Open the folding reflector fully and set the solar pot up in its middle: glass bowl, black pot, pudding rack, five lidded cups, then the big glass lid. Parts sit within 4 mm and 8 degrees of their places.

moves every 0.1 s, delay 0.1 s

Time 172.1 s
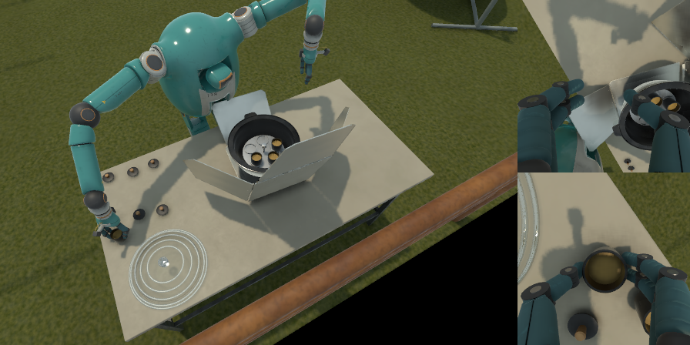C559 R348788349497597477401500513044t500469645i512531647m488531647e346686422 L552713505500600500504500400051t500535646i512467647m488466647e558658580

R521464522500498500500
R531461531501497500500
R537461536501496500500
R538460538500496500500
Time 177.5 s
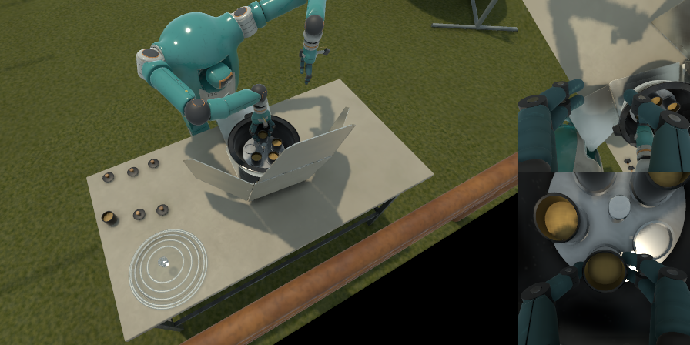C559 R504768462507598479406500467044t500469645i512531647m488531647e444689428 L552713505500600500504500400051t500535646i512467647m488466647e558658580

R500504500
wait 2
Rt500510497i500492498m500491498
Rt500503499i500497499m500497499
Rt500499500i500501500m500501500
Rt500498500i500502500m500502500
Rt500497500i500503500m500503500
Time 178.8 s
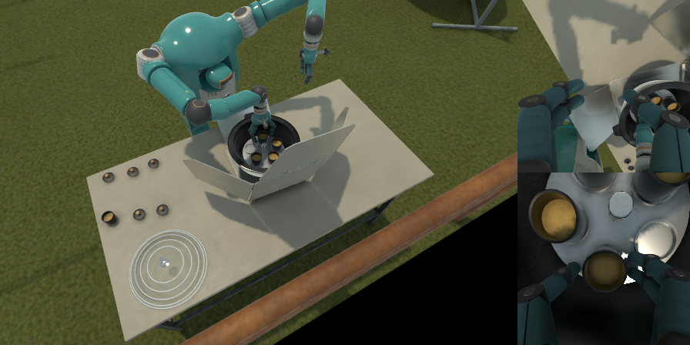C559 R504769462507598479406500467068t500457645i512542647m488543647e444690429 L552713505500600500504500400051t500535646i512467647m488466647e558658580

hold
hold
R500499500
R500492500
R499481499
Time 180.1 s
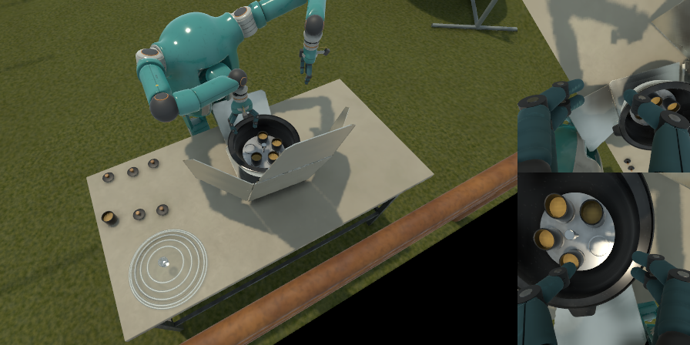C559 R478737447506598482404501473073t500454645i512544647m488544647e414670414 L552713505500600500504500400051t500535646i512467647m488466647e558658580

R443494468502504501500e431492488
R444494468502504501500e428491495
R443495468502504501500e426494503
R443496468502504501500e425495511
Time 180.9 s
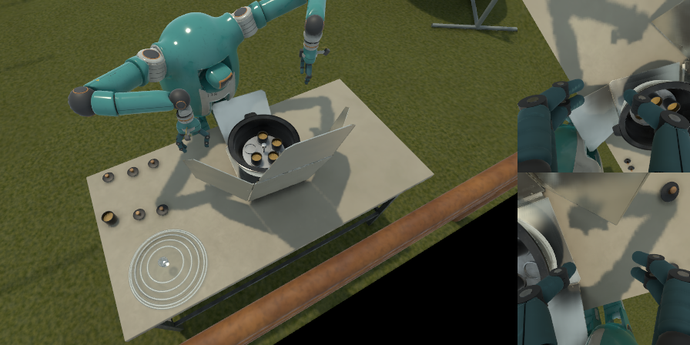C559 R430735422504599488401502484073t500454645i512544647m488544647e358666419 L552713505500600500504500400051t500535646i512467647m488466647e558658580

R444510468502504501500
R445513468501504501500
R445515468501504500500
R445518468502504500500
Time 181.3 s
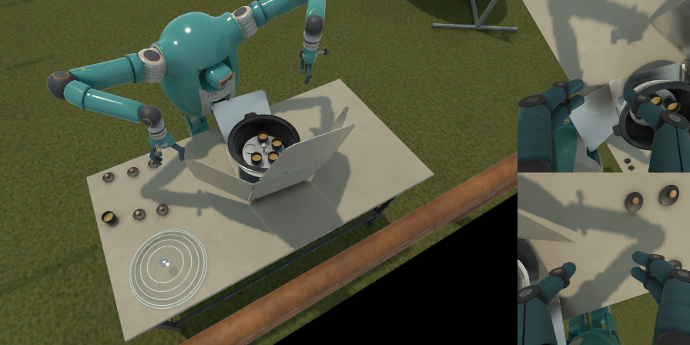C559 R405740408502600491401501490073t500454645i512544647m488544647e337664435 L552713505500600500504500400051t500535646i512467647m488466647e558658580

R446520468502504501500
R448522469501504501500
R448525469501503501500e493502508
R448526470501503500500
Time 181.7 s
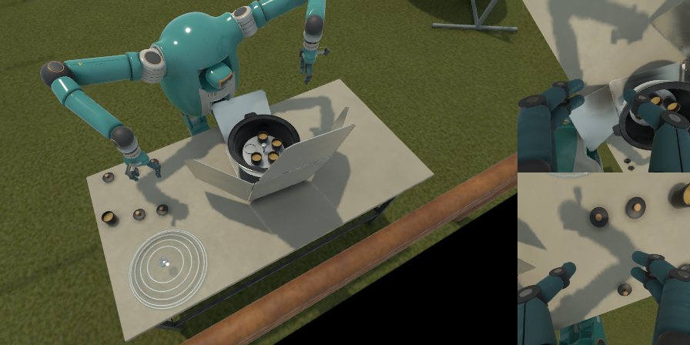C559 R381749395501600494400501496073t500454645i512544647m488544647e329661444 L552713505500600500504500400051t500535646i512467647m488466647e558658580

R448527470501504500500
R448527471502504501500
R449527470502503501500
R449527470501503501500
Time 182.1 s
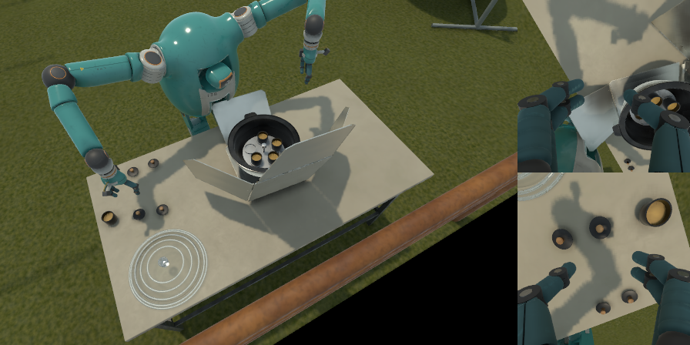C559 R357761382501600498400501501073t500454645i512544647m488544647e329664443 L552713505500600500504500400051t500535646i512467647m488466647e558658580

R451525472501503501500
R455523474501503501500
R467517481500503501500
R480510488
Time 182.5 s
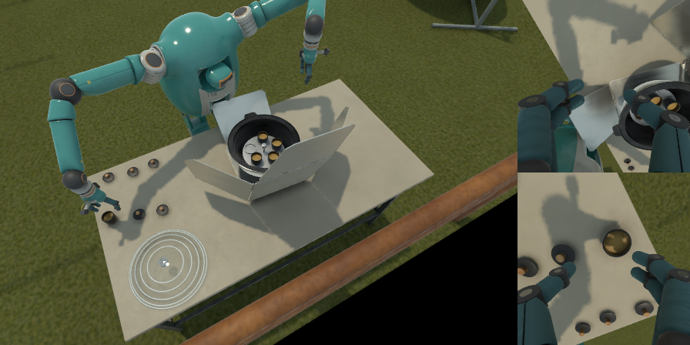C559 R337772371501600500400500506073t500454645i512544647m488544647e335670434 L552713505500600500504500400051t500535646i512467647m488466647e558658580

R490504494
hold
R500500500
hold
R500502500t500504500i500496500m500496500
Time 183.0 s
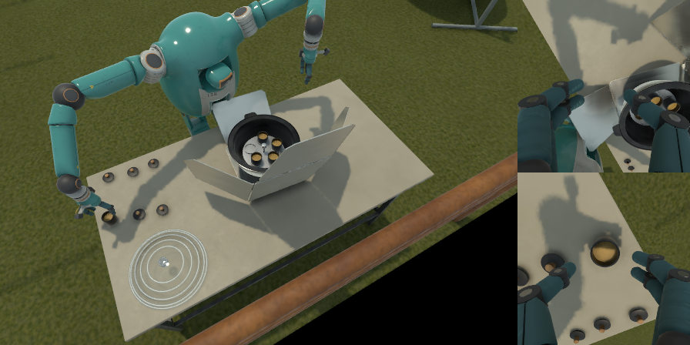C559 R333774369500600500400500507073t500454645i512544647m488544647e336673431 L552713505500600500504500400051t500535646i512467647m488466647e558658580

R500510500t500505500i500495500m500495500
R500520500t500505500i500495500m500495500
R500528500t500505500i500495500m500495500
R501530500t500505500i500495500m500495500
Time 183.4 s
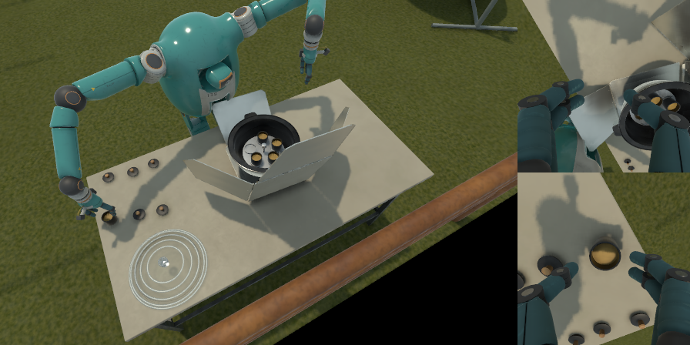C559 R333778369500600500400500507065t500458645i512540647m488540647e338676430 L552713505500600500504500400051t500535646i512467647m488466647e558658580

R500525500t500505500i500495500m500495500
R500518500t500505500i500495500m500495500
R500509500t500505500i500495500m500495500
Rt500505500i500495500m500495500
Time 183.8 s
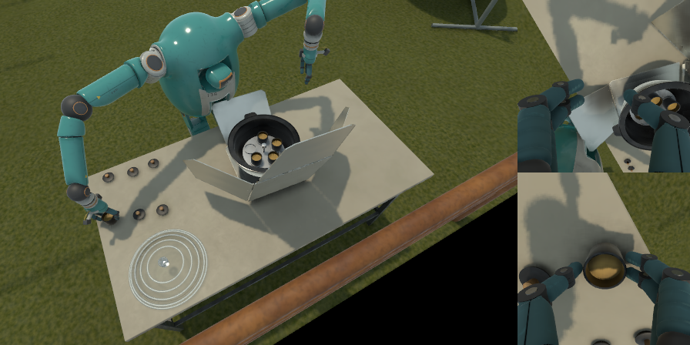C559 R333790369500600500400500507053t500465645i512535647m488534647e341683426 L552713505500600500504500400051t500535646i512467647m488466647e558658580

R500500500t500505500i500495500m500495500
Rt500505500i500495500m500495500e502499498
Rt500501500i500499500m500499500
Rt500506499i500496499m500496499
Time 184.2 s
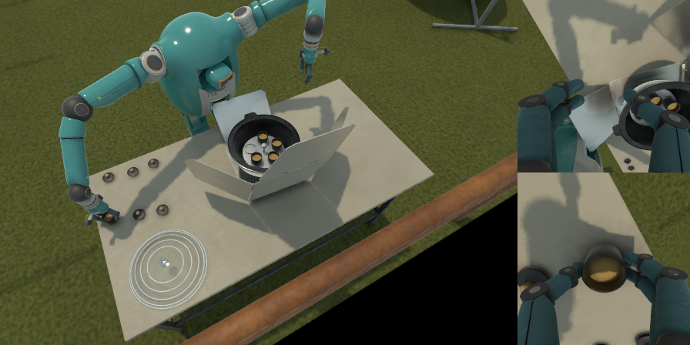C559 R333790369500600500400500507046t500468646i512531647m488531647e341682426 L552713505500600500504500400051t500535646i512467647m488466647e558658580

Rt500511497i500492498m500492498
Rt500514496i500490497m500490497
R500498500i500490498m500490498
R500492500t500514497i500489498m500489498
R503484502
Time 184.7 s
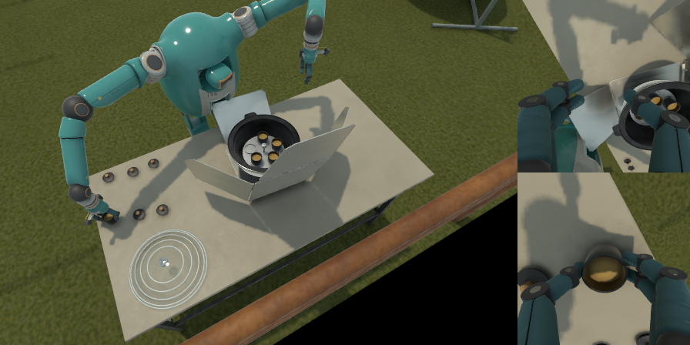C559 R333789369500600500400500507043t500470645i512530646m488530646e341682426 L552713505500600500504500400051t500535646i512467647m488466647e558658580

R514475511500497500500
R527467520500493500500
R538464528500490500500
R544465532501489499500
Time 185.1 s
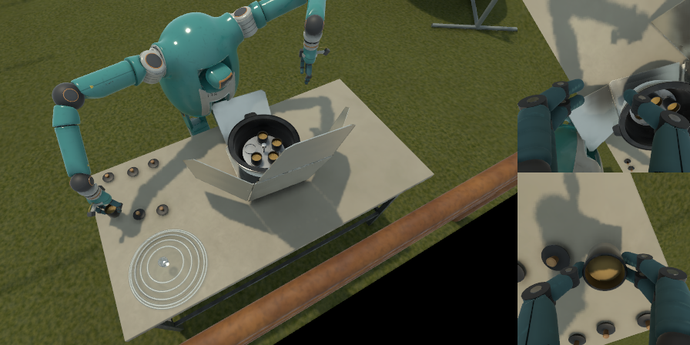C559 R344775377500600499400500498043t500470645i512530646m488530646e334670435 L552713505500600500504500400051t500535646i512467647m488466647e558658580

R547466533501488499500
R547466535501488500500
R546467535500488500500
R547466535501488500500
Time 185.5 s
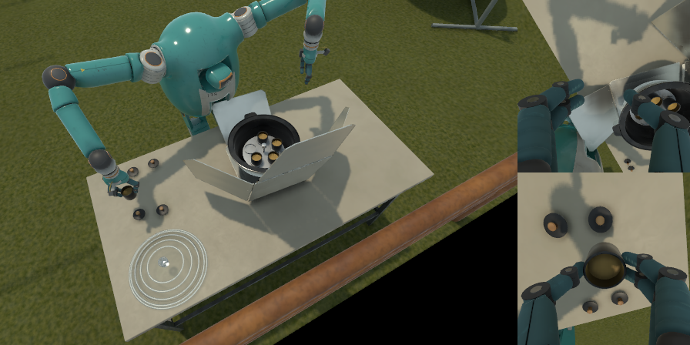C559 R362762389500600499402500482043t500470645i512530646m488530646e330664442 L552713505500600500504500400051t500535646i512467647m488466647e558658580

R547467534501488500500e495498508
R547469534501488500500
R550470534501487499500
R551473534501487499500
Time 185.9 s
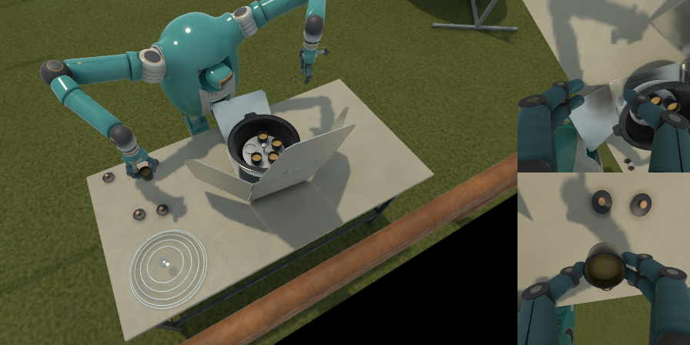C559 R383748404500600499407499465043t500470645i512530646m488530646e328662447 L552713505500600500504500400051t500535646i512467647m488466647e558658580

R553477532501487500500
R554481531501487500500
R556485530501487500500
R558487529501487500500
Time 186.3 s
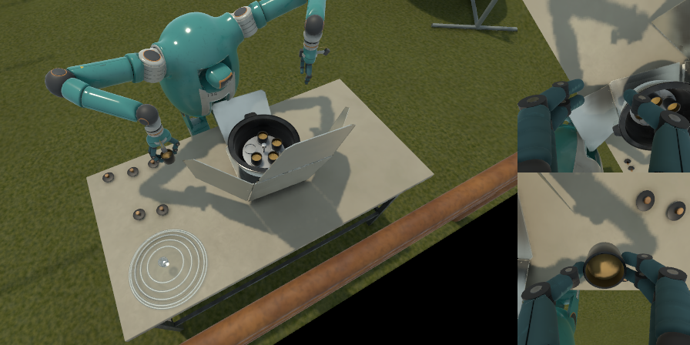C559 R410738419500600499417499445043t500470645i512530646m488530646e338664433 L552713505500600500504500400051t500535646i512467647m488466647e558658580

R559491528501487500500e553503459
R559495526500487499500
R561498525500486499500
R561501525501486500500
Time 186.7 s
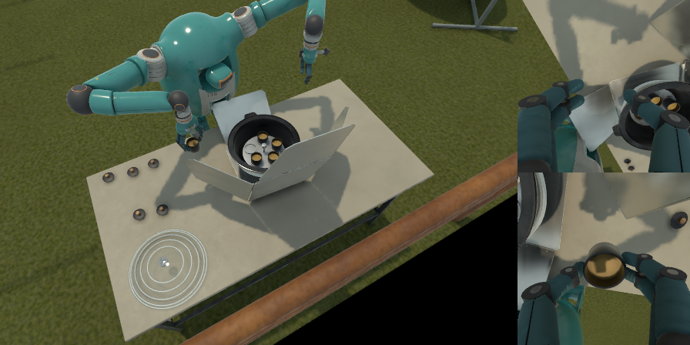C559 R434735429500600499428500431043t500470645i512530646m488530646e357665420 L552713505500600500504500400051t500535646i512467647m488466647e558658580

R562504523501486500500
R562506522500487499500e572506490
R561507522500487499500e570505498
R560508522500487499500
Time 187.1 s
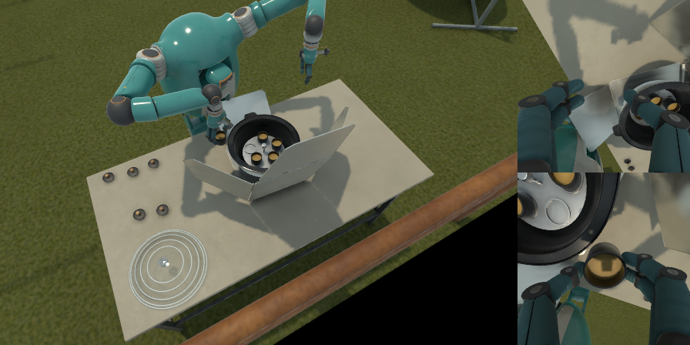C559 R461737439499600500444500417043t500470645i512530646m488530646e389669411 L552713505500600500504500400051t500535646i512467647m488466647e558658580

R555514520500488499500
R547524518500489499500
R535532512500492499500
R524538508500495499500
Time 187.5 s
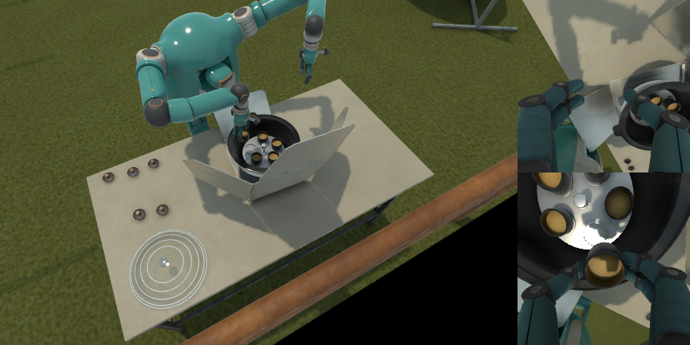C559 R484745447500600500459500409043t500470645i512530646m488530646e416675413 L552713505500600500504500400051t500535646i512467647m488466647e558658580

R513541504
R506539502500499499500
R501530500
R500520500e502508501
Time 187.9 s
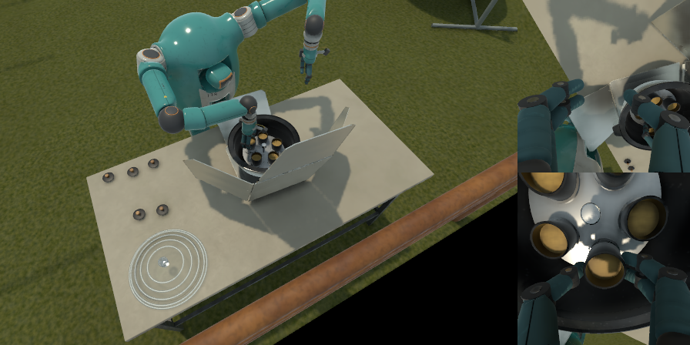C559 R489762449500600500462500407043t500470645i512530646m488530646e424685416 L552713505500600500504500400051t500535646i512467647m488466647e558658580

R500510500
hold
hold
hold
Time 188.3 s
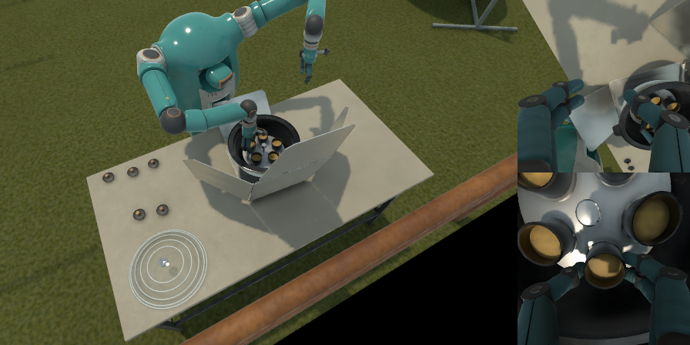C559 R489766449500600500462500407043t500470645i512530646m488530646e425688416 L552713505500600500504500400051t500535646i512467647m488466647e558658580

hold
R499500501499500500500
R498501502498500500500
R499502502
R500503501
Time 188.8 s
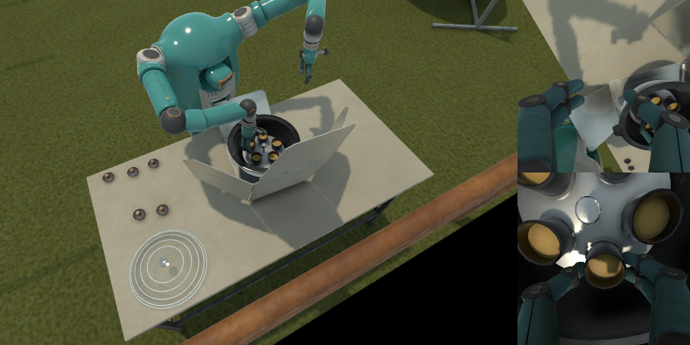C559 R489766449500600498462498407043t500470645i512530646m488530646e425687416 L552713505500600500504500400051t500535646i512467647m488466647e558658580

R500503500
R500503500
hold
hold
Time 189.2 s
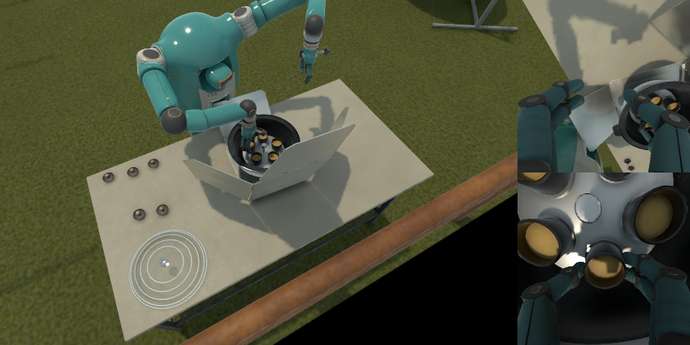C559 R489767449500600498462498407043t500470645i512530646m488530646e425688416 L552713505500600500504500400051t500535646i512467647m488466647e558658580

R500499499
R500497499500500501500
R500497500
R500498500500500502500
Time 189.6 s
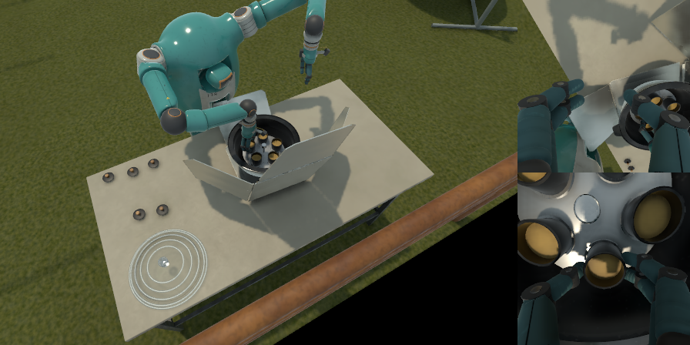C559 R489767449500600498462498407043t500470645i512530646m488530647e425688416 L552713505500600500504500400051t500535646i512467647m488466647e558658580

R500501500
R500503500
R500504500
R500504500
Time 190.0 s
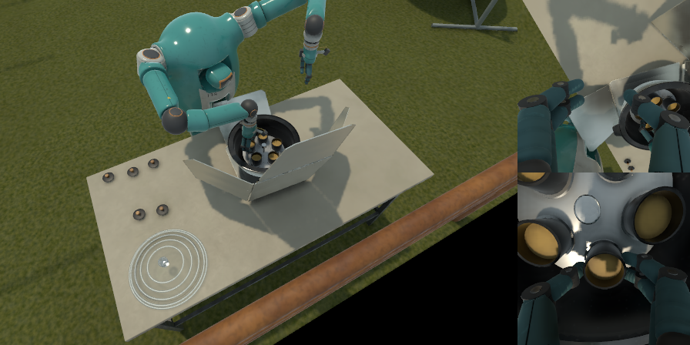C559 R489767449498600498462497407043t500470645i512530646m488530646e426688417 L552713505500600500504500400051t500535646i512467647m488466647e558658580

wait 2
R499503500501500500500
hold
R499502500
R499500500
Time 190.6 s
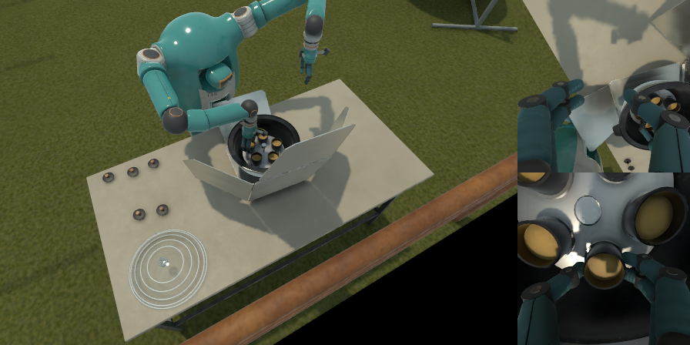C559 R489767449498600498462497407043t500469646i512530646m488530646e427688417 L552713505500600500504500400051t500535646i512467647m488466647e558658580

R499498500
R499498500500500499500
R500499500500500498500
R500501500500500498500
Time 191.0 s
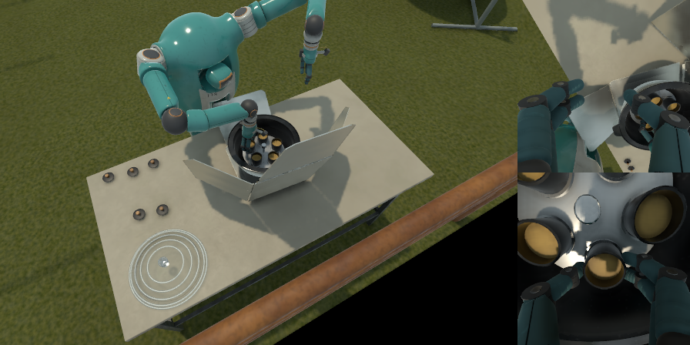C559 R489767449498600498462498407043t500470646i512530646m488530646e426688416 L552713505500600500504500400051t500535646i512467647m488466647e558658580

R500503501
R500504500
R500503500
R500503500
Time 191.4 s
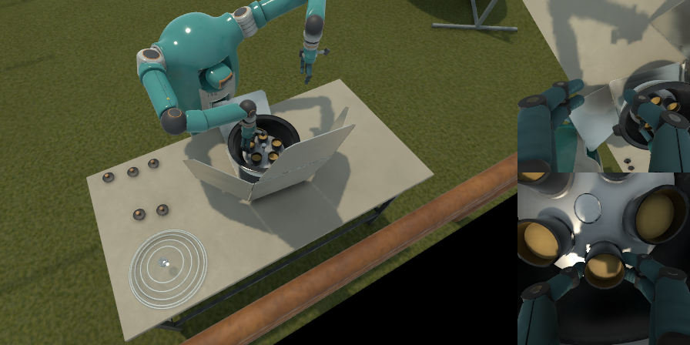C559 R489768449500600498462498407043t500470646i512530646m488530646e425688416 L552713505500600500504500400051t500535646i512467647m488466647e558658580

hold
hold
R500500500
hold
hold
hold
R500500500
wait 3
Rt500510498i500493499m500493499
Rt500503500i500498500m500498500
Rt500499500i500501500m500501500
Rt500498500i500502500m500502500
Rt500497500i500503500m500503500
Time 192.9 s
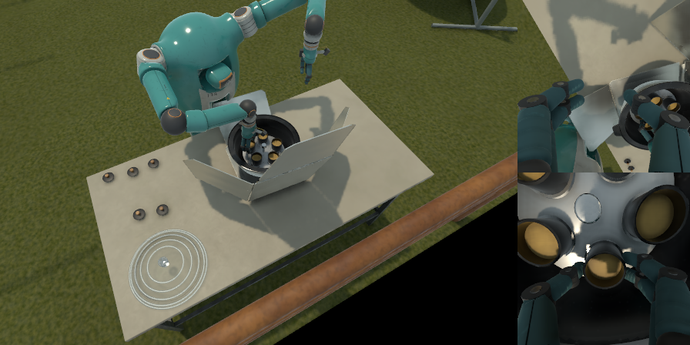C559 R489768449500600498462498407047t500468646i512532647m488532647e425688416 L552713505500600500504500400051t500535646i512467647m488466647e558658580

Rt500495500i500504500m500504500
Rt500492500i500507500m500507500
Rt500494500
hold
hold
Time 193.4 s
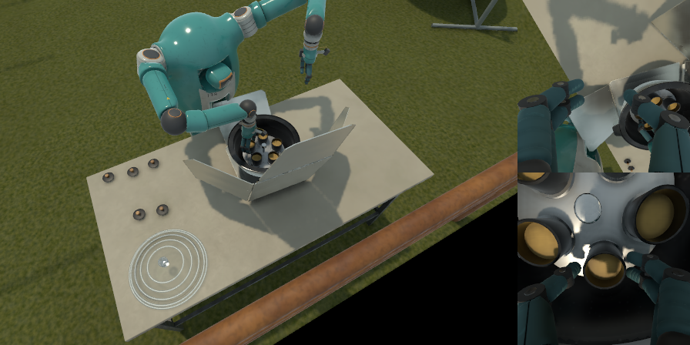C559 R489768449500600498462498407061t500460646i512538647m488538647e425688416 L552713505500600500504500400051t500535646i512467647m488466647e558658580

R500498500
R500492500
R498482500
R491466498500502500500
R480454495500504500500
